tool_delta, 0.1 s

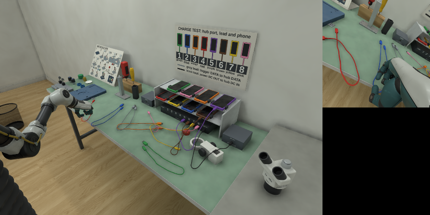R -477 632 957, -11 99 11, 73 0 69, 6, tips 18 32 106, 18 62 108, 6 44 74, -10 40 66, -21 39 60. Base. Camera 1442, -2 52 85, 100 4 0

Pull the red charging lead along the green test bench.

R520494515501502494499t500500500i500500500m500500500l500500500 B500500500
